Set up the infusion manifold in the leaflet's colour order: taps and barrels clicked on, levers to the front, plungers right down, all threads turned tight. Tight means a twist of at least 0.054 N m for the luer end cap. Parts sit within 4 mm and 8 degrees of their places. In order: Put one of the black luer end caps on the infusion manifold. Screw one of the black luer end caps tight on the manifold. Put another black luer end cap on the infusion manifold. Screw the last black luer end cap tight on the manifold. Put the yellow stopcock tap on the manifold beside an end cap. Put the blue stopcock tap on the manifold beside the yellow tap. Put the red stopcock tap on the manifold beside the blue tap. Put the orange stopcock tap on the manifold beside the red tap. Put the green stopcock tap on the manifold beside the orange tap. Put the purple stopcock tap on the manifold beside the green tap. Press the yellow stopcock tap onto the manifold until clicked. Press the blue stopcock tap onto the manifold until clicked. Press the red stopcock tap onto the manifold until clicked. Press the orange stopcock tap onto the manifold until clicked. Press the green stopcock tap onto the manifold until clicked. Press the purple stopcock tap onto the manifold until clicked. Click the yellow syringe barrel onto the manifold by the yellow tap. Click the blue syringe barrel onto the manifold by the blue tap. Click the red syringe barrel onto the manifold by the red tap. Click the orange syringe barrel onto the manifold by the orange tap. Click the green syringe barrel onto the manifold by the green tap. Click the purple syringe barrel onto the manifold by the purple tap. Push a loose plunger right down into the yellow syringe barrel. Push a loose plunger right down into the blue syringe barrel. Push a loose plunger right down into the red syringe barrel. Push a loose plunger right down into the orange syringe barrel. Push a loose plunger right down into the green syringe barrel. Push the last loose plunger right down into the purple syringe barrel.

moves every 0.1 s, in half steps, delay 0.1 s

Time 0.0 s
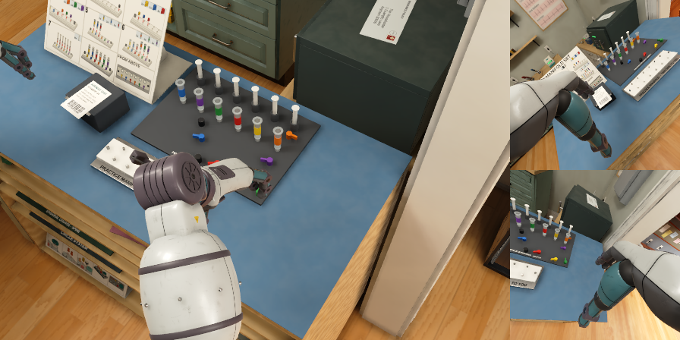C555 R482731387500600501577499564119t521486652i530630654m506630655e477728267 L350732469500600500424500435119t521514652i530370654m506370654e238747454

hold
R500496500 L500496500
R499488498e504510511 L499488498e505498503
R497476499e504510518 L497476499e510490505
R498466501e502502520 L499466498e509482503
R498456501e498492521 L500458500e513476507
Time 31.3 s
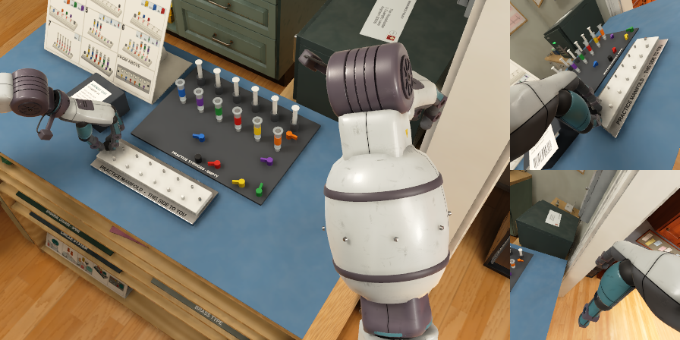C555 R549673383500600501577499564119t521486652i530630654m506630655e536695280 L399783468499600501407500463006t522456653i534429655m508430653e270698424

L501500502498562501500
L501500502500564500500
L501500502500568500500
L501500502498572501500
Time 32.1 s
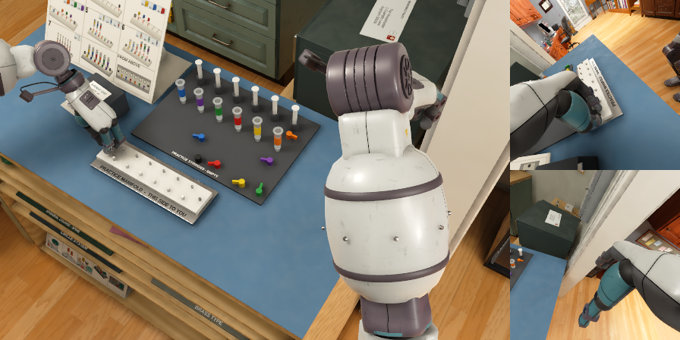C555 R549673383500600501577499564119t521486652i530630654m506630655e536695280 L399783468501600501420500560006t522456652i534430654m509429654e283704434

L502500499501612502500
L502500499499610504500e601522548
L504500499499610504500
L504500499501610504500e589508535
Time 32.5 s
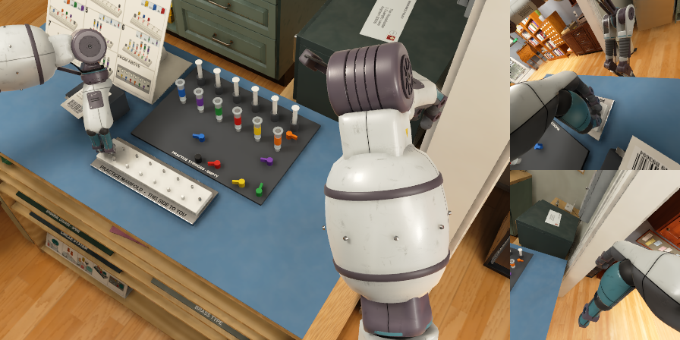C555 R549673383500600501577499564119t521486652i530630654m506630655e536695280 L399784468501600500485500599007t521456652i534430654m509429653e301709444

L502500499501610504500
L501500497501610504500
L501500497501598504500
L501500497501578502500e532500509
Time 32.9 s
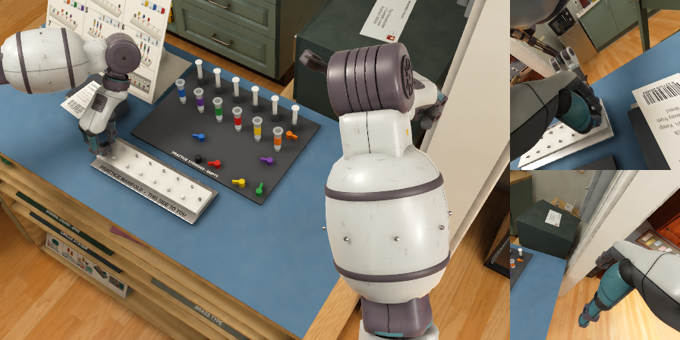C555 R549673383500600501577499564119t521486652i530630654m506630655e536695280 L399784468501600499557500582007t521457652i534430654m509430653e316711450

L501500497501550502500
L501500497503524501500
L499500498
hold
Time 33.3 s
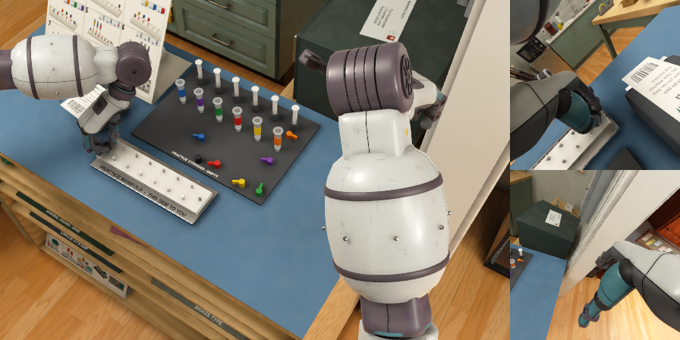C555 R549673383500600501577499564119t521486652i530630654m506630655e536695280 L399784468501600500579500561007t521457652i534430654m509430653e321711451

L499500498501500502500
Lt501488497i499506498m500504499
Lt500496499i500502499m500502499
Lt500501500i500499500m500499500
L500500500
Lt499500500i499499500m500499500
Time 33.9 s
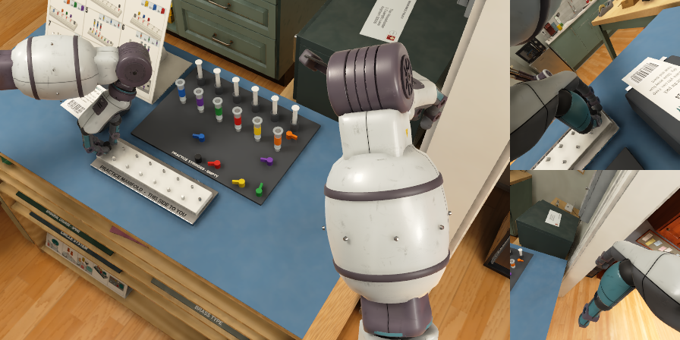C555 R549673383500600501577499564119t521486652i530630654m506630655e536695280 L399784468500600500579500561009t522458653i534429654m509429653e321711451

Lt499500500i500499500m500498500
Lt500502500i500497500m500496500
Lt500507500i500491500m500491500
Lt500510500i499488500m500489501
Lt500507500i500492500m500492501
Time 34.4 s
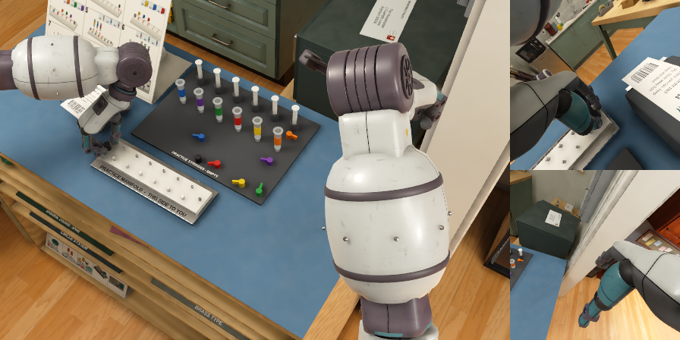C555 R549673383500600501577499564119t521486652i530630654m506630655e536695280 L399784468500600500579500561020t521463653i534423654m509422654e321711451

Lt500503500m500497501
hold
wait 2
L500500500500496500500
L500500500500480500500
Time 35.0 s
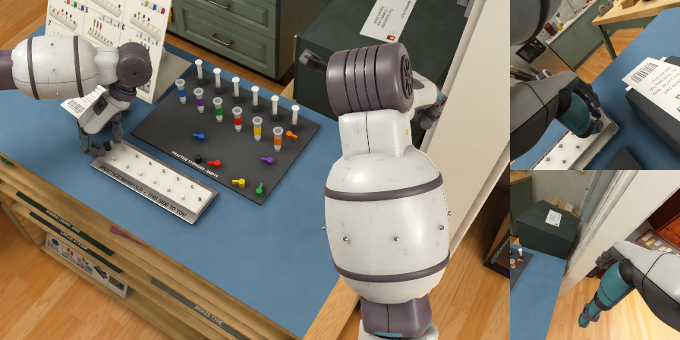C555 R549673383500600501577499564119t521486652i530630654m506630655e536695280 L399784468500600500579500561030t521468653i534417654m509417655e321711451

L498500501500458500500
L498500501500428500500
L498500501500406500500e458494488
L496500501499394498500
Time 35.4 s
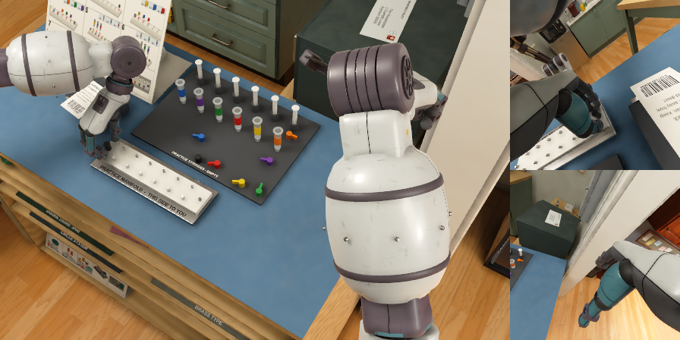C555 R549673383500600501577499564119t521486652i530630654m506630655e536695280 L399784468499600501552500585030t521468653i534417654m509417655e318712451

L497498503499392498500
L496500501499392498500
L498500501499392498500
L497498499501392497500
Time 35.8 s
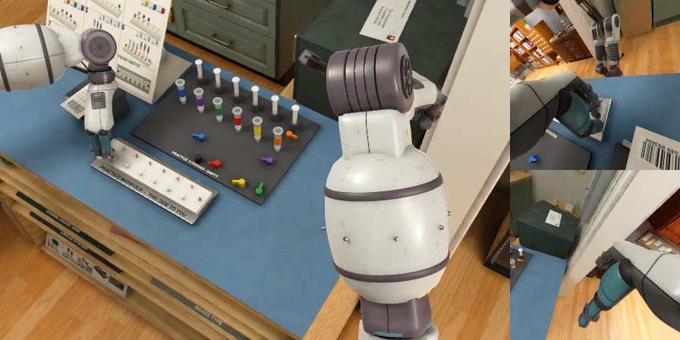C555 R549673383500600501577499564119t521486652i530630654m506630655e536695280 L399784468498600501480499598030t521468653i534417654m509417655e306710446

L497498499501394496500
L497498499501394496500
L497498499501394496500
L497500499501402496500
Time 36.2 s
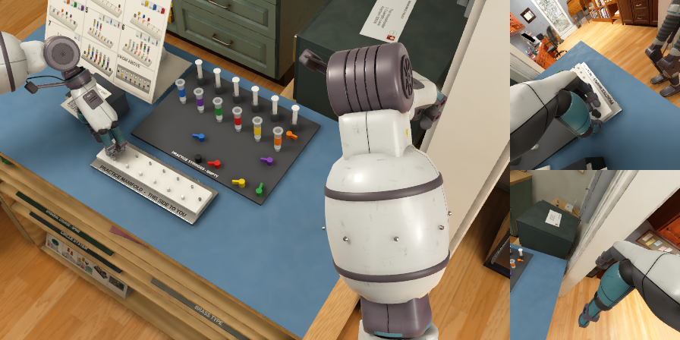C555 R549673383500600501577499564119t521486652i530630654m506630655e536695280 L399784468498600500419498559030t521468653i534417654m509417655e288706437

L499498498501414496500
Re500500500 L499500498501422497500e450484461
L499500498501430497500
L501500497501434497500
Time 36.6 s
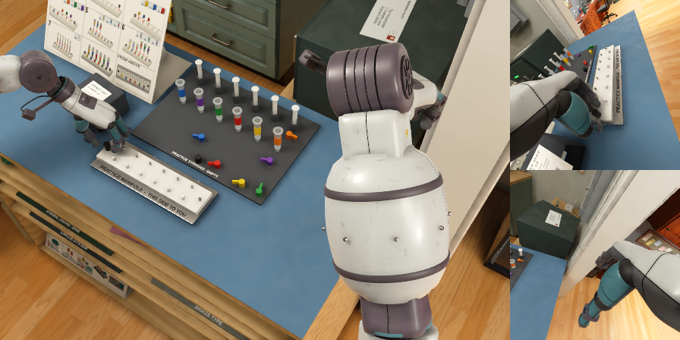C555 R549673383500600501577499564119t521486652i530630654m506630655e536695280 L398784468498600500400498504030t521468653i534417654m509417655e275701429

L501500497501438497500
L499498498502440499500
L501500497502440499500
L501500497502440499500
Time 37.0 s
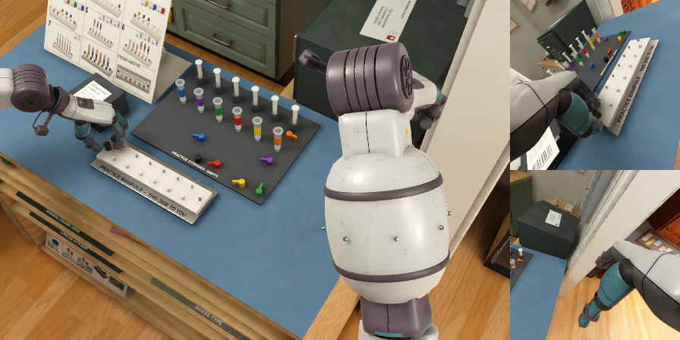C555 R549673383500600501577499564119t521486652i530630654m506630655e536695280 L398784468499600499408499461030t521468653i534417654m509417655e271699425

L501500497502442499500
L500500500503444501500
L500500500503452501500t500497500i500502500m500503500
L502500499502472499500t500495500i500504500m500505500
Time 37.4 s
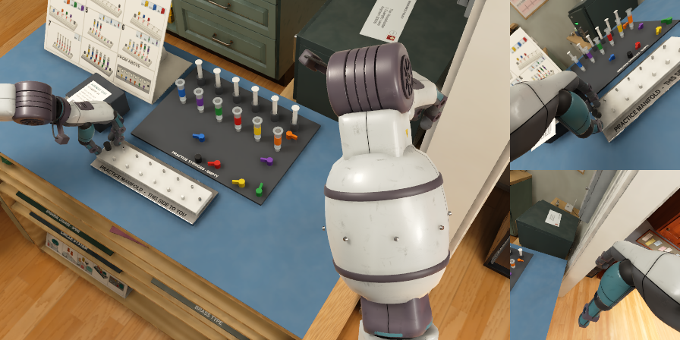C555 R549673383500600501577499564119t521486652i530630654m506630655e536695280 L399784468500600499431499428030t521468653i534417654m509417655e271699425

Li500504500m500505500
Lt500496500i500505500m500505500
Lt500497500i500505500m500505500
Lt500497500i500505500m500505500
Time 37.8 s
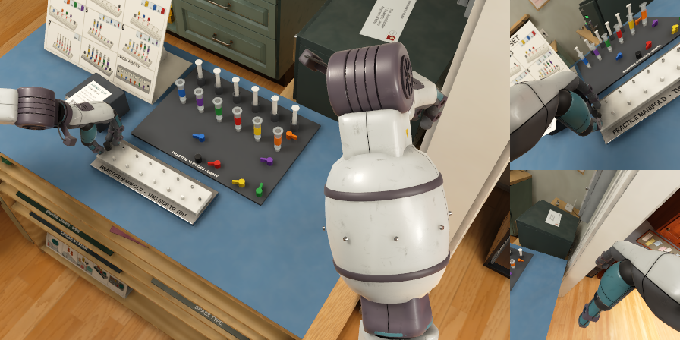C555 R549673383500600501577499564119t521486652i530630654m506630655e536695280 L399784468500600500436500423019t521462653i534422655m509423655e272700426

Lt500497500i500505500m500506500
Lt500497500i500505500m500506500
Lt500496500i500505500m500506500
Lt500501500i500505500m500501499
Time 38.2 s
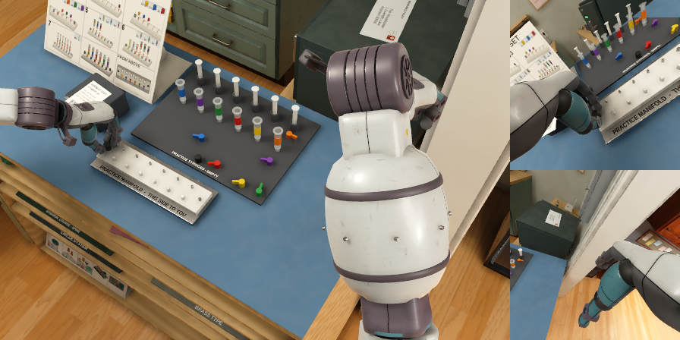C555 R549673383500600501577499564119t521486652i530630654m506630655e536695280 L399784468500600500436500423011t522459653i534428655m509429655e272700426

Lt500496499i499502499m500503498
Lt501489497i498504498m500506497
Lt501484495i498506497m500508496
Lt501488496i499505498m500506497
Lt501488496i499506498m499507497
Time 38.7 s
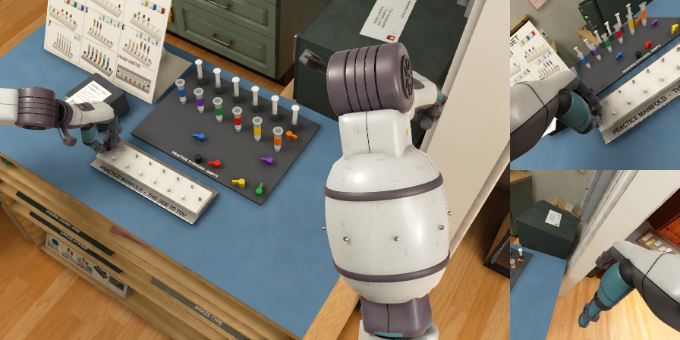C555 R549673383500600501577499564119t521486652i530630654m506630655e536695280 L399784468500600500436500423007t522458653i534429654m509431654e272700426

L500498500t501488497
hold
hold
L500498500500506500500
L498500501500522500500
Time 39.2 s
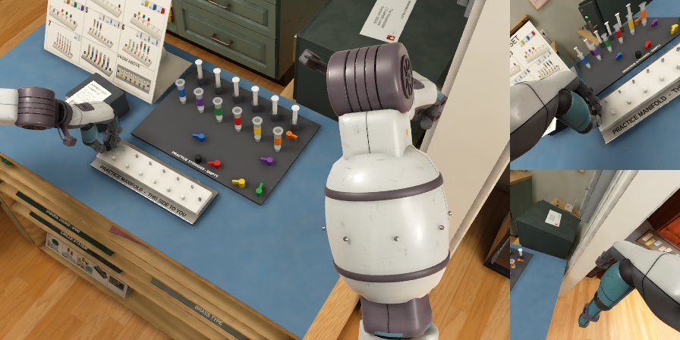C555 R549673383500600501577499564119t521486652i530630654m506630655e536695280 L399784468500600500436500423007t522458653i534429654m509431654e272700426

L498500501500540500500
L498500501500554500500i499507498
L498500501500558500500t501486496i498508498m500507497
L498500501500560500500t501484495i498509497m500508497e497504499
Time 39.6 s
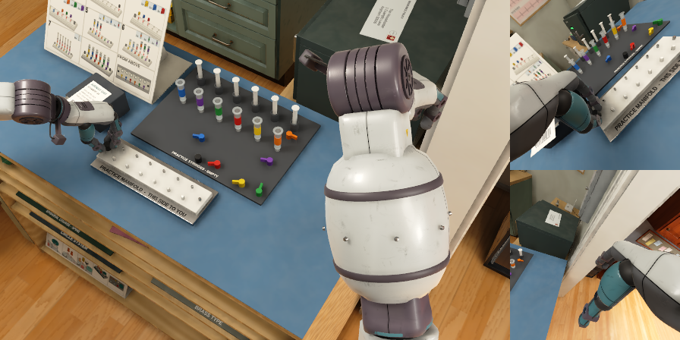C555 R549673383500600501577499564119t521486652i530630654m506630655e536695280 L399784468500600500420500441007t522457653i534429655m509431654e271698425

L499500503500560500500t501483494i498510496m500509496
L501500502497560499500
L499500503497560499500
L498500501498562501500
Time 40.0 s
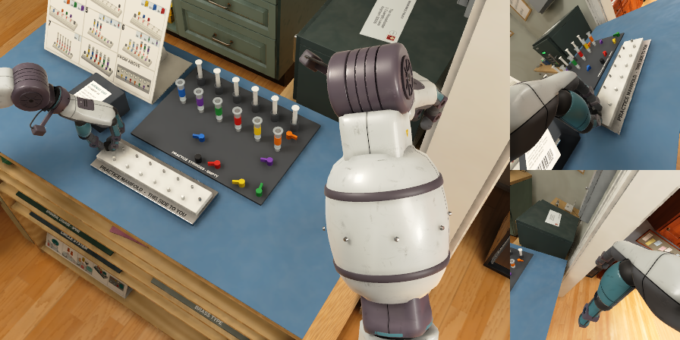C555 R549673383500600501577499564119t521486652i530630654m506630655e536695280 L399784468500600501402500478006t522457653i534429655m509431655e271699425

L500500500500568500500
L500500500498574501500
L500500500499584503500
L498500501499594503500
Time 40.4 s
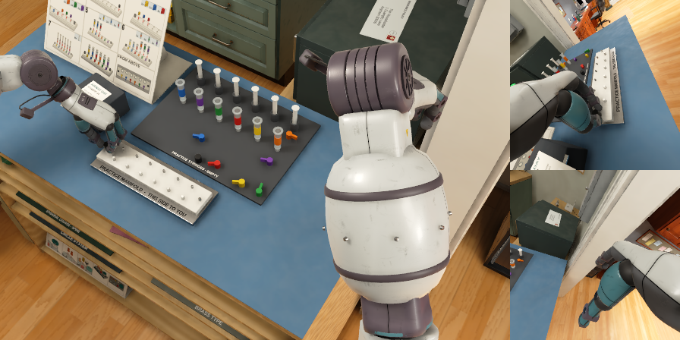C555 R549673383500600501577499564119t521486652i530630654m506630655e536695280 L399784468501600501403500525006t523457653i534429654m510431655e277702430

L498500501499600503500e580524552
L500500500499602503500
L500500500501602502500t500485495i498509497m499509496
L498500501501600502500t498485495m499508496
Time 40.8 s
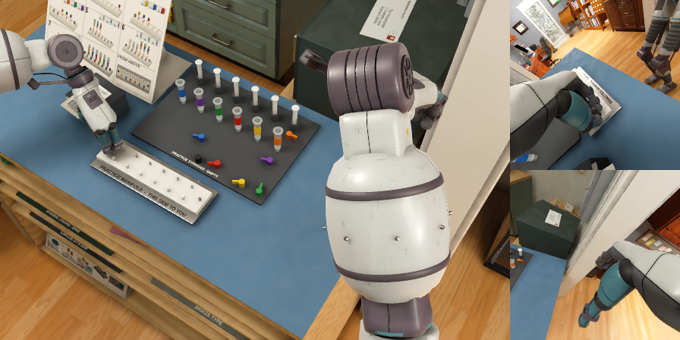C555 R549673383500600501577499564119t521486652i530630654m506630655e536695280 L399784468501600500440500580006t523457653i534429655m509431655e292707440

L497500499501588502500
L497500499499568504500t497486495m499506497e560508525
L498498501501542504500t496485495
Li497510497
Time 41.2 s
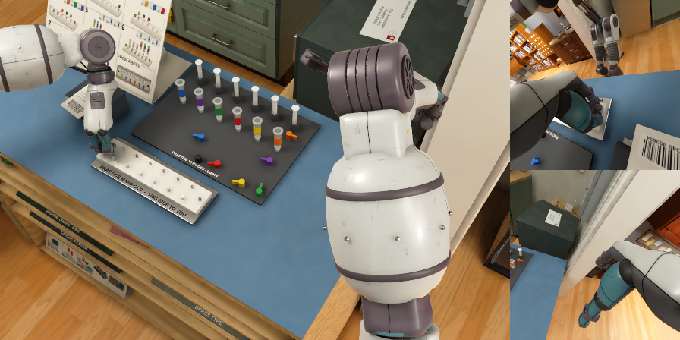C555 R550673383500600501577499564119t521486652i530630654m506630655e536695280 L399784468501600500496500600004t526456653i534428655m508434654e306711447

L496498499501504502500t493485495i497511496
Lt493486495
hold
Lt495491497i499507498m500503499
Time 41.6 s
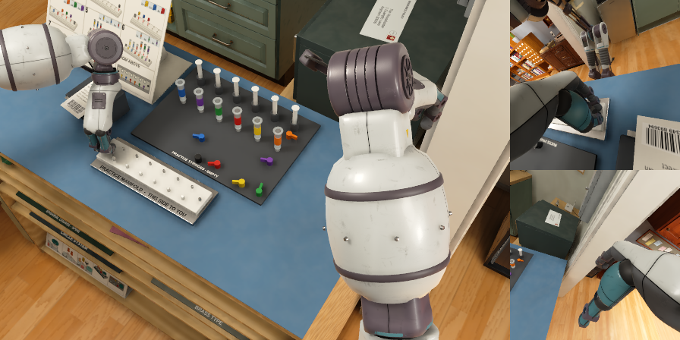C555 R549673383500600501577499564119t521486652i530630654m506630655e536695280 L399784468500600500504500600004t526455652i534428655m508434654e309711447

Lt499498500i500502500m500501500
Lt500501500i500499500m500499500
hold
Lt499501500i499499500m500498500
Li499499500m500498500
Lt499504500i500496500m500495500
Lt498509500i500492499m501486500
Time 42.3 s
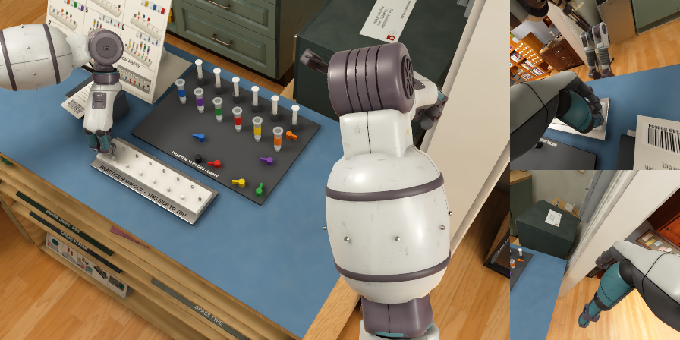C555 R549673383500600501577499564119t521486652i530630654m506630655e536695280 L399784468500600500505500600008t527457653i534425656m507433654e309710448

Lt497509500i500490498m502481500
Lt496506500i500495499m502483500
Lt497502500i500499500m501494501
Lt498500500m500502501
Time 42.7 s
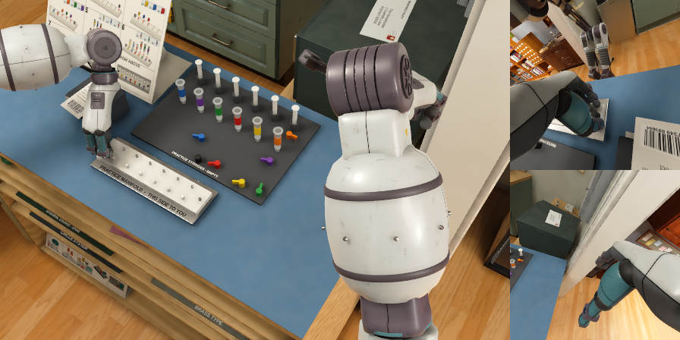C555 R549673383500600501577499564119t521486652i530630654m506630655e536695280 L398784468500600500504500600030t524466653i534417654m509416653e308710447

hold
hold
hold
hold
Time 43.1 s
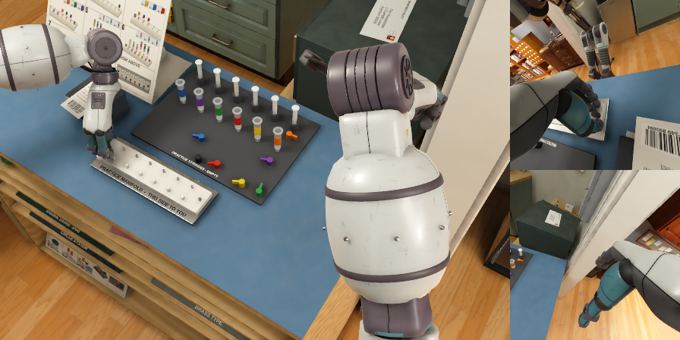C555 R549673383500600501577499564119t521486652i530630654m506630655e536695280 L399784468500600500504500600028t522466653i534418654m509418654e309710447

L500496500
L502486499
L504472499t499501500i500499500m500499500
L516456499500502500500
L535446497500504500500
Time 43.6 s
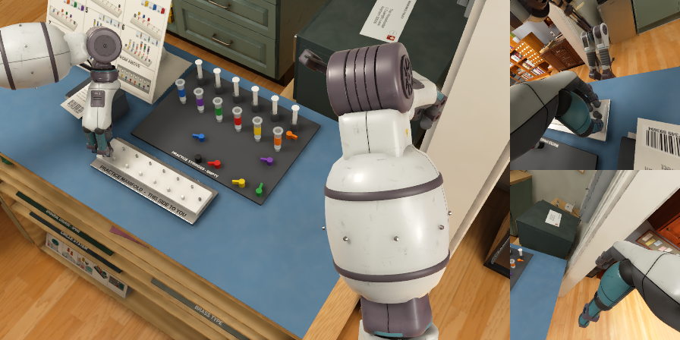C555 R549673383500600501577499564119t521486652i530630654m506630655e536695280 L399781468500600500504500600028t522466653i534418654m509418654e308710447

L567450493500506500500
L594464491500508500500
L612478490500508500500e596502526
L617486490500508500500e608502524
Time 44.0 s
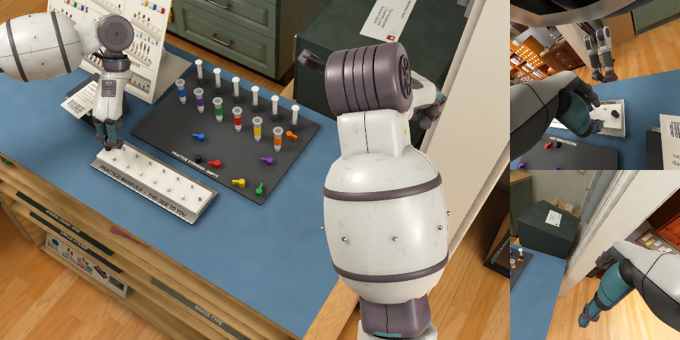C555 R549673383500600501577499564119t521486652i530630654m506630655e536695280 L411771467500600500508500600030t521467653i534417654m509417654e318710451

L616494488500510500500e611504519
L613502487500510500500e611508513
L613512487502510499500
L612516490502508499500
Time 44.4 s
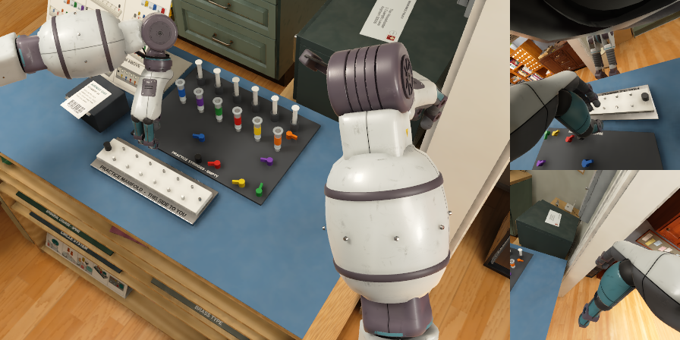C555 R549673383500600501577499564119t521486652i530630654m506630655e536695280 L434770465500600499514501599030t521467653i534417654m509417654e341711455

L602526491502508499500
L584532492502508499500
L553536496e557510494
L527532498
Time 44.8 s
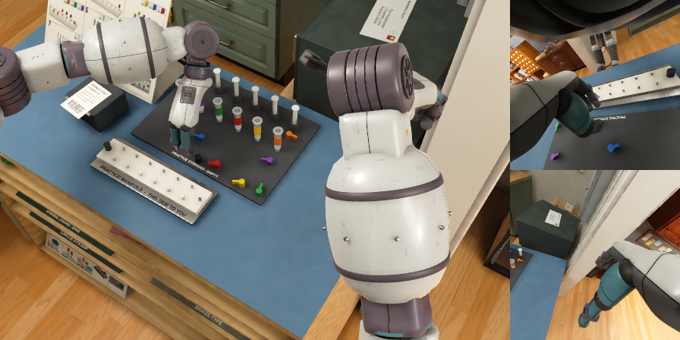C555 R549673383500600501577499564119t521486652i530630654m506630655e536695280 L455775463499600500520500598030t521467653i534417654m509417654e362714454

L508524499
L502518499
L498512501
hold
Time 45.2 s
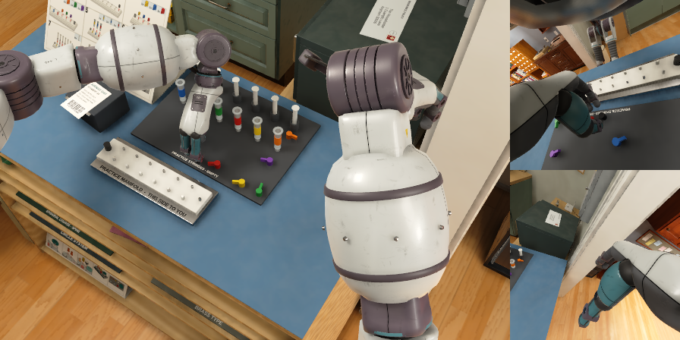C555 R549673383500600501577499564119t521486652i530630654m506630655e536695280 L459780463499600501521500598030t521467653i534417654m509417654e366716454

L500502500
hold
hold
L497508497
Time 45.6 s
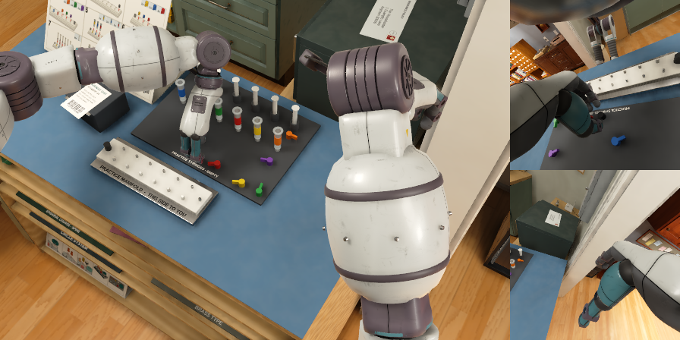C555 R549673383500600501577499564119t521486652i530630654m506630655e536695280 L459781463500600501521499598030t521467653i534417654m509417654e366716454

L496516495
L496528493
L498534492499502498500
L498534494
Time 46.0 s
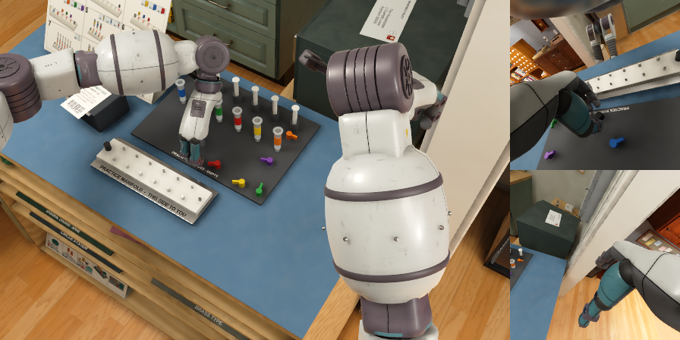C555 R549673383500600501577499564119t521486652i530630654m506630655e536695280 L458785462500600501521499598030t521467653i534417654m509417654e365718453

L499524498
hold
L500504500
hold
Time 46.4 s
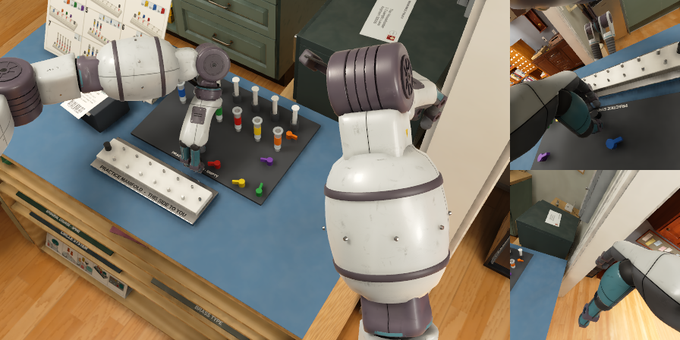C555 R549673383500600501577499564119t521486652i530630654m506630655e536695280 L458789461501600500522499598030t521467653i534417654m509417654e365720453

Lt500497500i500503500m500503500
Lt500496500i500504500m500505500
Lt500496500i500504500
Lt500496500i500504500m500505500
Lt500497500i500504500m500505500
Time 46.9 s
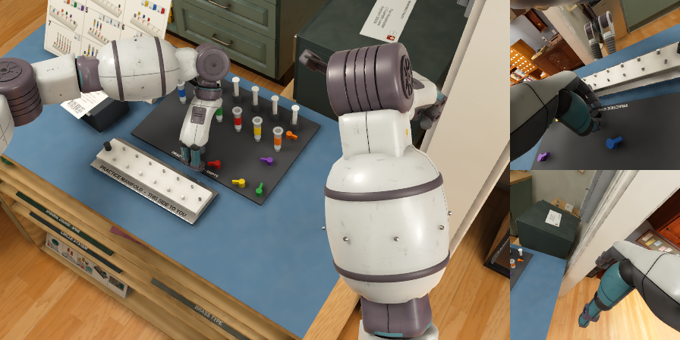C555 R549673383500600501577499564119t521486652i530630654m506630655e536695280 L458789461500600500522499598022t521463653i534421654m509421654e365720453

Lt500497500i500504500m500505500
Lt500496500i500505500m500505500
Li500505500m500505500
Lt500496500i500505500m500505500
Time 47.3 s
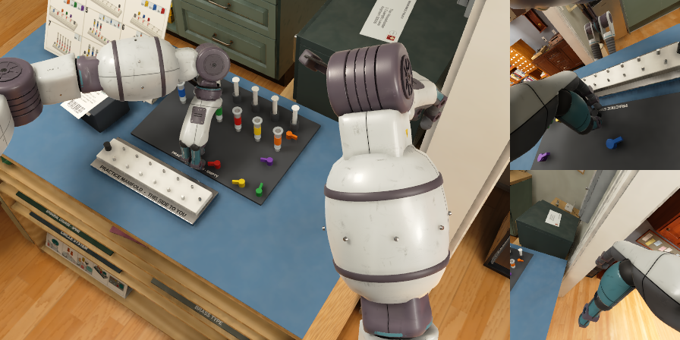C555 R549673383500600501577499564119t521486652i530630654m506630655e536695280 L458789461500600500522499598012t521459653i534426655m509427655e365720453

Lt500501500i500503500m500505500
Lt500497499i499501499m500501499
Lt501491497i499503498m500503497
Lt501486496i499504498m500503497
